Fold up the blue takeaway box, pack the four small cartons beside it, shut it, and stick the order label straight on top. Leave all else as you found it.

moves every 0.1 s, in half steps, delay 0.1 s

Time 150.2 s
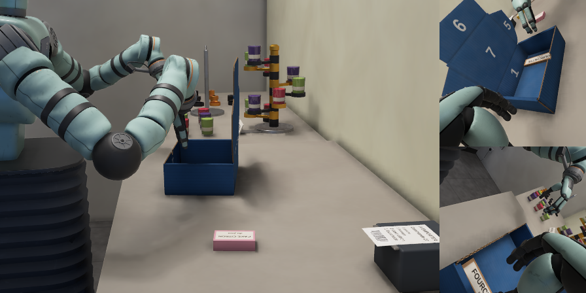C514 R476576593514599502483500599042t513512605i518566605m503566605e453562507 L462571669500600499425500566056t512495605i517427605m504427605e384556714

B489441577
B489441576
B490443574
B490447570
B490452563
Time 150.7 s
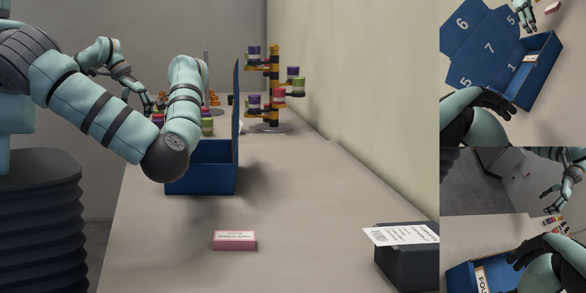C514 R474576591512599506456500590042t513512605i518566605m503566605e476562503 L438571660500600500409501541056t512495605i517427605m504427605e350557681

B491457555
B493464547
B494472537
B496480526
B498489514
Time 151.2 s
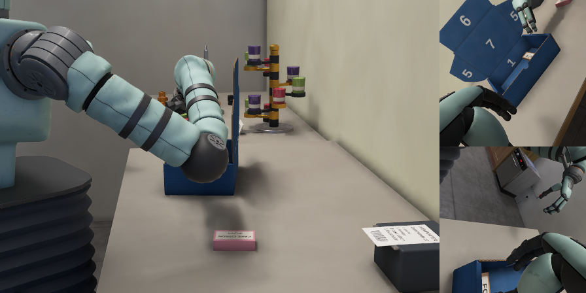C514 R473576589510599509437500577042t513512605i518566605m503566605e492562504 L423571649500600500402500520056t512495605i517427605m504427605e333557653

hold
hold
hold
hold
hold
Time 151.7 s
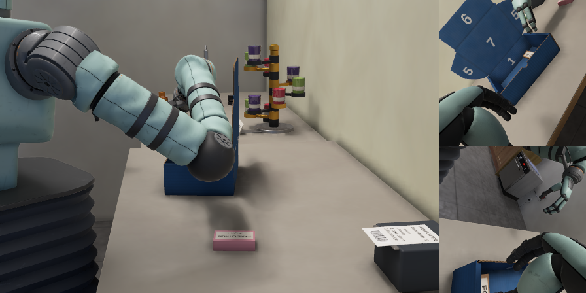C514 R472576590510599509435500576042t513512605i518566605m503566605e494562504 L421572648500600500401500517056t512495605i517427605m504427605e332556650

hold
hold
hold
R506498479500508500500t500499500i500502500m500501500
R517500457500516500500t500493500i500508500m500507500
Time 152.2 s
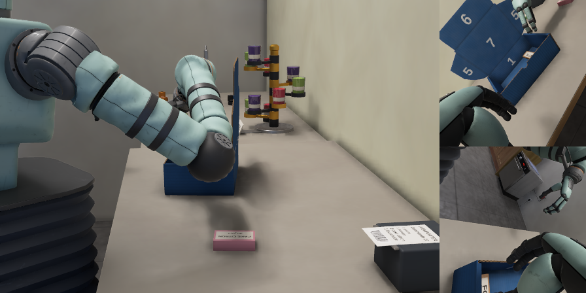C514 R472576590510599509435500576042t513512605i518566605m503566605e494562504 L421571648500600500402500517056t512495605i517427605m504427605e332556650

R532504429500528500500t500488500i500513500m500513500
R547506406500538500500t500488500i500512500m500512500e485502392
R557508400500544500500e476500384
R567508402500546500500e470492387
R576508407499544498500e466486398
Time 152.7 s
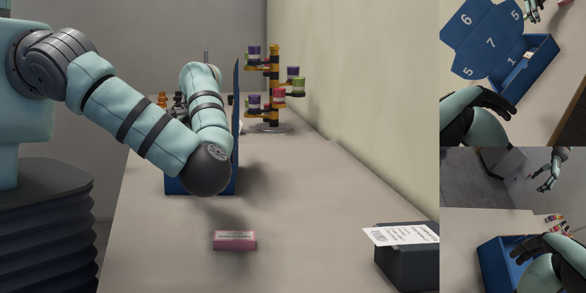C514 R483578570512599506459499591066t513500605i518579605m503579605e491562480 L421571648500600500402500517056t512495605i517427605m504427605e332557650

R583510415499544498500e464484413
R589510423497546500500e466488432
R596510427499546498500e472492451
R601510434499546498500e479494465
R606510440499546498500e487498482
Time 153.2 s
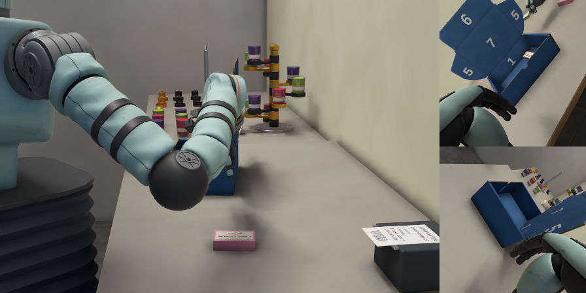C514 R506581548514599500500500600069t513499605i518580605m503580605e482559458 L421571648500600500402500517056t512495605i517427605m504427605e332557649

R610508447499546498500e496500495
R612508453500546500500e506502508
R613508457499548498500e515502518
R616510460499548498500e520502527
R615508463500546497500e525500536
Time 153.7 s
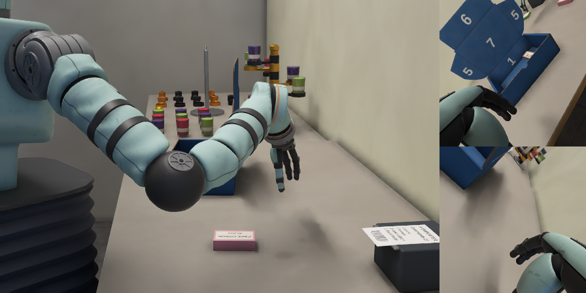C514 R536584534512599494542500591069t513499605i518580605m503580605e482558457 L421571648500600500402500517056t512495605i517427605m504427605e332557650

R615508466500546497500e530500545
R615508466499546498500e535498554
R616508468499546498500
R613508470499546498500
R605508469497542497500
